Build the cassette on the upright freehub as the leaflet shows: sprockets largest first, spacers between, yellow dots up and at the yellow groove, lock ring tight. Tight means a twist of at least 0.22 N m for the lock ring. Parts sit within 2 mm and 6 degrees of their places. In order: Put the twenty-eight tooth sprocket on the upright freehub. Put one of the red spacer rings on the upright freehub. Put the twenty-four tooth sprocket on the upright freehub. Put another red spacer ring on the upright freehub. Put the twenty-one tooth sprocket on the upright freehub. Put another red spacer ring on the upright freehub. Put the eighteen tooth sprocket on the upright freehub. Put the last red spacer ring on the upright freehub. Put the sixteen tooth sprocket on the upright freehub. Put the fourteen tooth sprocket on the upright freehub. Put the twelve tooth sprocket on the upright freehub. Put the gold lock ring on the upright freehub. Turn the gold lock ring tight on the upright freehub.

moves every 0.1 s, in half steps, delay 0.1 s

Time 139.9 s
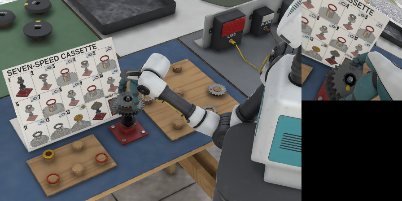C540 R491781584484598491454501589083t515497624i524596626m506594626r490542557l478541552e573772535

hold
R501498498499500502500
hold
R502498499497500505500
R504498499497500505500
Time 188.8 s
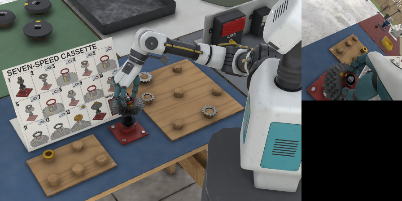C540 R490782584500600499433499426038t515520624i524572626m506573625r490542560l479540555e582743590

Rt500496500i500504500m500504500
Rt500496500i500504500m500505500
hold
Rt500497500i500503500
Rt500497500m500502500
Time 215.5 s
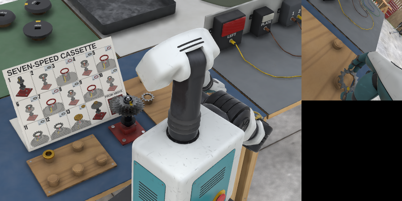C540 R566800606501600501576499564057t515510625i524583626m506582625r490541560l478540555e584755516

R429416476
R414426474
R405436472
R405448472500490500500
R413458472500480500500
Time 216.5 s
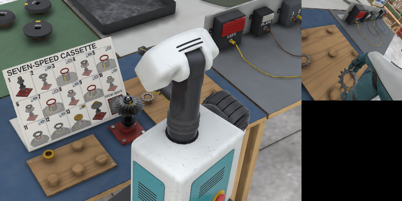C540 R531776595500600503555498583057t515510625i524583626m506582625r490541560l478540555e562763516

R448486483501460504500
R448486483501460504500
R447488481501460504500
R450490483501462504500
R450492483501462504500
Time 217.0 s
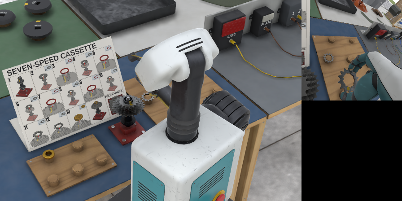C540 R518774592496600503523498597057t515510625i524583626m506582625r490541560l478540555e560765513

R450492483501460504500
R450494483501460504500
R450496483501460504500
R448498483501462504500
R448500483501462504500
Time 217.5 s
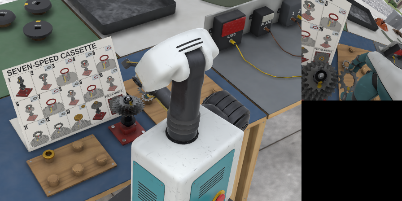C540 R505773588493600501489498599057t515510625i524583626m506582625r490541560l478540555e557767511

R448502483499466504500
R448510483499472504500
R450516483499482502500
R463520487500490500500
R481518491
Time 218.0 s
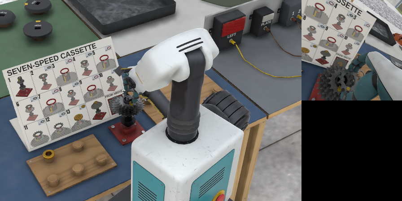C540 R492776584490600498466498594057t515510625i524583626m506582625r490541560l478540555e550769509

R495512495
hold
R499498498501500502500
R499496496
hold
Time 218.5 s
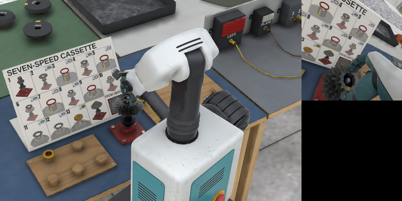C540 R491779584490599499466498594057t515510625i524583626m506582625r490541560l478540555e548770507

hold
R499500498499502496500
hold
hold
hold
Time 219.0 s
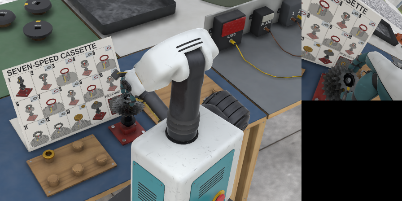C540 R491779584491600498466499594057t515510625i524583626m506582625r490541560l478540555e547770507

R501498498502500501500
R501500496503498503500
R501500498
R499498498
hold
R497498497
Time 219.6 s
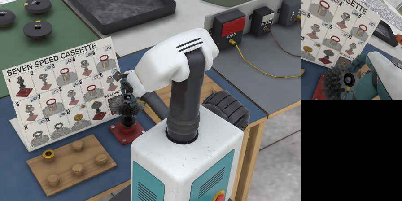C540 R491780584490599499466497594057t515510625i524583626m506582625r490541560l478540555e549770506

hold
hold
hold
R497498497501500498500
hold
R497498497503500495500
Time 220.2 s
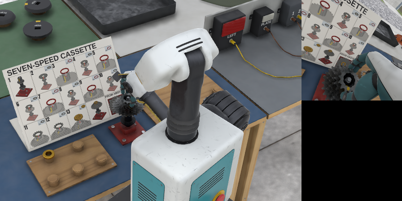C540 R491780584490600499465497594057t515510625i524583626m506582625r490541560l478540555e548770506

R497498497502500493500
R497498497502500493500
R499498496502500493500
R499498498502500493500
hold
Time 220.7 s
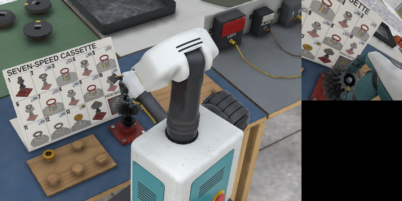C540 R491780584495600501465497594057t515510625i524582626m506582625r490541560l478540555e544771504

hold
hold
R501498498499500502500
R501502498
R499502498499500502500
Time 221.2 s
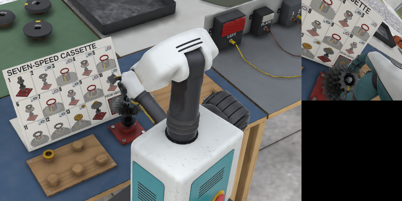C540 R491781584496600501465498594057t515510625i524582626m506582625r490541560l478540555e544771504

R499498498
hold
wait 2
Rt500503500i500499500m500498500
Rt500501500i500501500m500499500
Rt500498500i500502500m500502500
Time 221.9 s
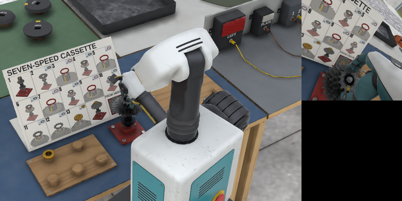C540 R491781584496600500465498594057t515510625i524582626m506582625r490541560l478540555e544771505

Rt500496500i500505500m500504500
Rt500496500i500504500m500504500
Rt500498500m500504500r500500501l500500501
R499492498t500499500r500500502l500500502
R499482498
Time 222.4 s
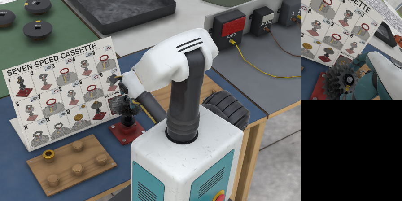C540 R491781584496600500465498594066t515506625i524587626m506587625r490541561l478540555e545771505

R499470496r500500502l500500502
R499462496r500500502
R499466498r500500502
R499474498r500500502l501500501
R499482498
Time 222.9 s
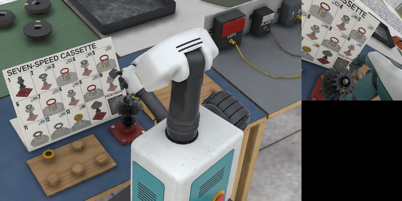C540 R491775584496600501465498594067t515506625i524587626m506588625r490541564l478540558e543769507

hold
Rr500499501l500499501
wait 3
R499498496
hold
R499498496
hold
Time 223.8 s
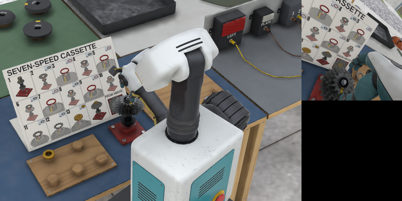C540 R491773584496600500465498594067t515506625i524587626m506588625r490540566l478539559e543769508

hold
R507496510
R514498527
R523502552500496500500
R529510569499492498500
R537518581501486498500
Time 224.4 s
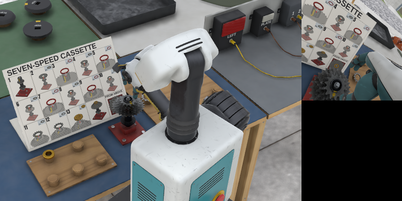C540 R494774591496600500464498593067t515506625i524587626m506588625r490540566l478539559e546767512

R538528583501482498500
R538540583502480499500
R535550580502480499500
R533560574504480499500
R528568565503482497500
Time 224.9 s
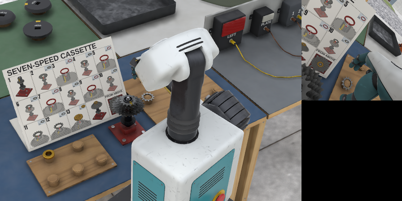C540 R503784612498600499449499586067t515506625i524587626m506588625r490540566l478539559e555758524

R526574555503484497500
R520574542504486499500
R514568527504490499500
R506556515
R501540504
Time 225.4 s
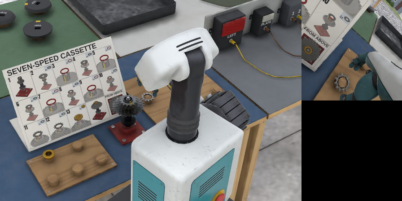C540 R509803624499600501440499580067t515506625i524587626m506588625r490540566l478539559e551753529

R499524498
R499510496
hold
R499496498
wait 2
R501504498500498500500
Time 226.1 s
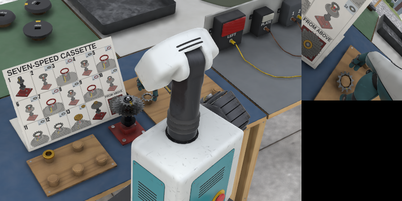C540 R509808625500600501440499580067t515506625i524587626m506588625r490540566l478539559e548753529

R501510498
R501514498
R499514498501500502500
R499512498
R499506496
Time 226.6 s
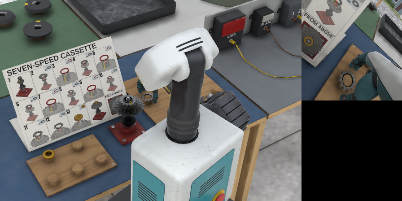C540 R509811625499600501439499579067t515506625i524587626m506588625r490540566l478539559e547752530

R501500496
R501498496
hold
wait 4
R501494496
hold
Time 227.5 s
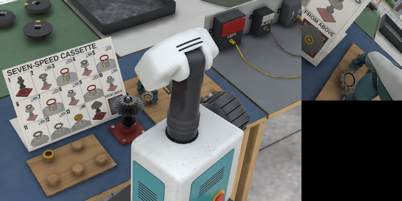C540 R509813625499600501439498579067t515506625i524587626m506588625r490540566l478539559e546752530

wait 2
Rt500505500i500496500m500494500
Rt500511500i500490500m500488500
Rt500511500
Rt500503500i500496500m500495500
Rm500499500
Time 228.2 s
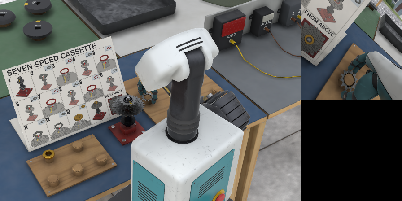C540 R509813625499600501439498579050t515514625i524579626m506578626r490540566l478539559e546752530

Rt500504499i500497499m500498499r500500499l501500499
Rr500500497l501500497
R499492496t500505499i500496499m500496499
R499486496r500500497l500500497
R501478496t501505500r500501498l500501498
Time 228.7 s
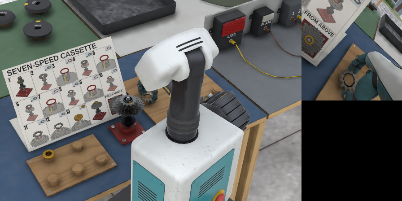C540 R509812625499600501439498579048t515514624i524577625m506577625r490540563l479539557e546752530

R501476496r500501498
R501480498
hold
hold
hold
R499478496
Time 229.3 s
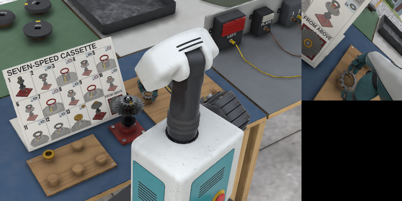C540 R509809625499600501439498579048t515514624i524577625m506577625r490541561l478540555e548752529

R498456494
R497426488i499498500m500498500r500501499l500500499
R495408481
R489396468
R483398453
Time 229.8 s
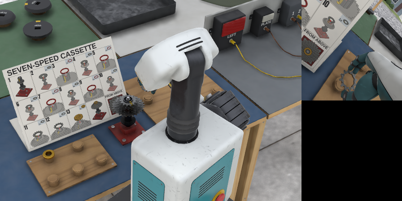C540 R508797623499600502439498579048t515514624i523578625m506577625r490541560l478540554e552753529

R475408439498510501500
R471424431498522501500
R468446428496532501500
R467458426497538503500
R466472424497540503500
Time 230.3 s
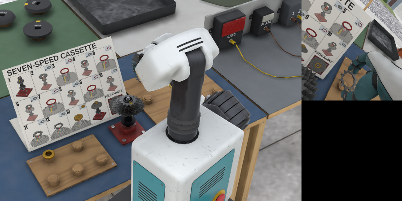C540 R502777609498600501449498586048t515514624i523578625m506577625r490542560l478540554e556757525

R467480426497540503500t499505499i500497500
R467492426496540501500
R469498428496538501500
R472510435498530501500
R476520444498522501500
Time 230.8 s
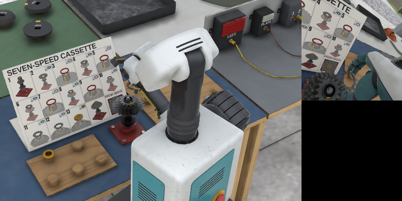C540 R495773592496600500481499598048t514514624i524577625m506577625r490542560l478540554e542766512

R484524463498512501500
R493522481
R498512492
R499504496
hold
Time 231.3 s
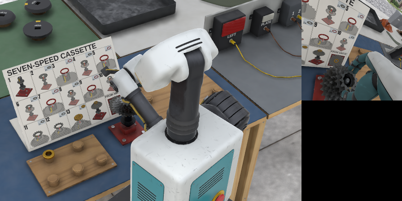C540 R491778584495600500492500600048t514514624i524577625m506577625r490542560l478540554e536770503

hold
hold
R499498496504502499500
R499500496506504500500
hold
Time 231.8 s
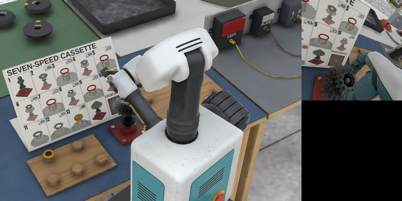C540 R491779584496600501492499600048t514514624i524577625m506577625r490542560l478540554e536770503

Rt501505500m500497499
hold
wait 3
R499498498
hold
R499498498
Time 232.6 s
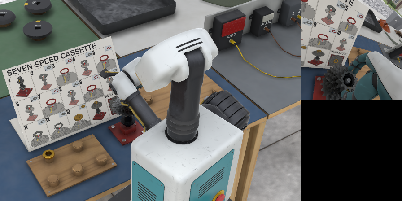C540 R491779584495600502493497600048t515514624i524577625m506576625r490542560l478540554e536771502

hold
hold
R501498498501500504500
R501498498500498506500
R501498498
R502498499
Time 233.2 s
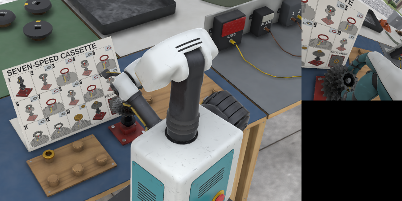C540 R491779584493600502493498600048t515514624i524577625m506576625r490542560l478540554e537771502

R499498498
R499498496
hold
R499498498
R498498499
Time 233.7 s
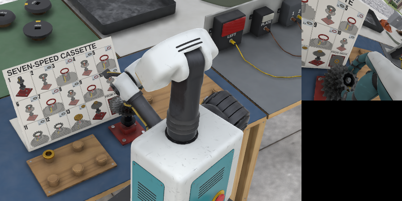C540 R491780584492600502492498600048t515514624i524577625m506576625r490542560l478540554e538771502

R497498497502500499500
R497498497501500496500
R497498497500500494500
R498498499500500494500
R497498497500500494500
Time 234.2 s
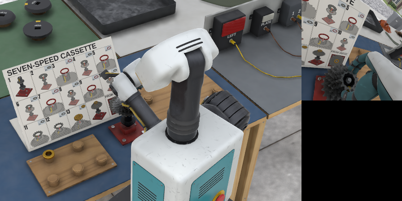C540 R491780584495600502492497600048t515513624i523577625m506576625r490542560l478540554e536771501

R499500496500500494500
R499500498500500494500
R499500498501500496500
hold
hold
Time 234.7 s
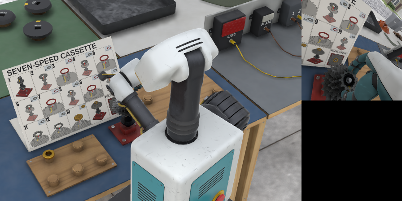C540 R491780584500600503492497600048t515513624i523577625m506576625r490542560l478540554e534771501

R499498498
R499496498
R499494498
R499492498
hold
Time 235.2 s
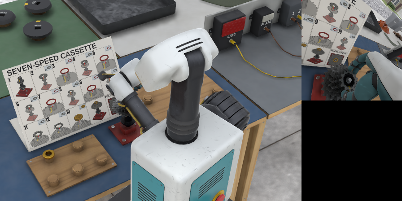C540 R491780584500600503492497600048t515513624i523577625m506576625r490542560l478540554e533771501

hold
hold
R501496498499500504500
R503494497499500511500
R506494498499500513500
R503494497499500513500
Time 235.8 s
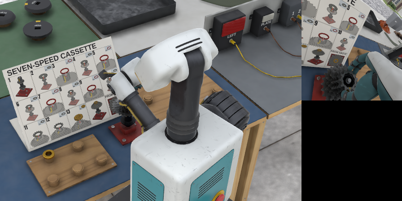C540 R491779584497600502492497600048t515513624i523577625m506576625r490542560l478540554e535771502

R501496498498500509500
hold
hold
hold
hold
R501498496502498499500
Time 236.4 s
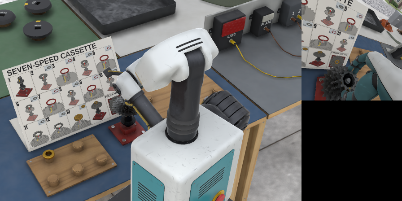C540 R491779584490600501492498600048t515513624i523577625m506576625r490542560l478540554e539771502

R501498498
R499498498
R499498498
hold
R499498496
R499498498
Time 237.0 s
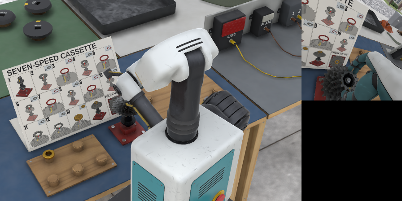C540 R491780584491600502491497600048t515513624i523577625m506576625r490542560l478540554e539771502

R498498499
R497498497
R497498497501500496500
R497498497500500494500
R497498497500500494500
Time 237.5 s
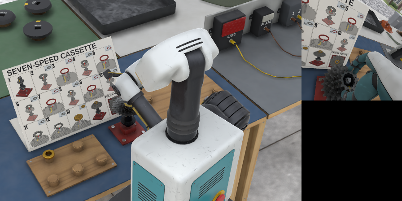C540 R491780584492600502492497600048t515513624i523577625m506576625r490542560l478540554e538771502

R497498497500500494500
R499498498500500494500
R499500498500500494500
R499500498501500496500
hold
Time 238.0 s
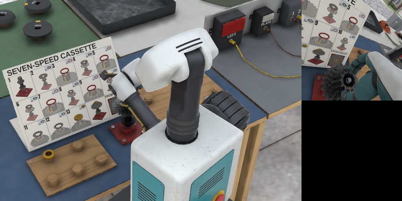C540 R491780584498600503491497600048t515513624i523577625m506576625r490542560l478540554e535771501

hold
hold
R499496498
hold
R499494498
R499492496
